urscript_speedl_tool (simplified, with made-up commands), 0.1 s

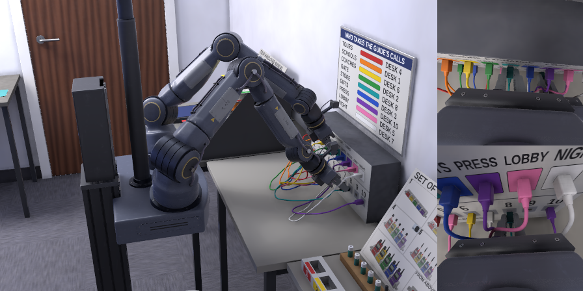R 394 861 1571, 71 68 17, 23 0 -97, 14. L 374 776 1685, 49 87 11, 22 0 -98, 14. Base. Camera 938, -1 40 91, 100 3 0

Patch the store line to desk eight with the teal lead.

right: speedl(in_tool([0.000, 0.000, 0.000, 0.00, 0.00, 0.00]), a=5)
right: rq_move(255)
left: speedl(in_tool([0.000, 0.000, 0.000, 0.00, 0.00, 0.00]), a=5)
left: rq_move(254)
set_base([0.000, 0.000, 0.00])
